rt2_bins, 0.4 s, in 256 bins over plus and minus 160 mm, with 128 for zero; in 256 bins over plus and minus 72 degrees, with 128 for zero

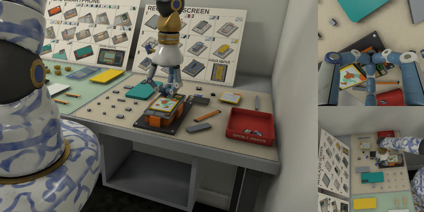R 466 -76 40, 0 0 -100, 66 -75 0, 4, tips 0 -10 132, 9 5 133, -8 5 133. Base. Camera -152 -419 324, 78 46 -42, 52 -85 3

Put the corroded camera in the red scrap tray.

0 128 128 135 128 128 128 255 128 128 128 128 128 128 128 128 128 128 128 128
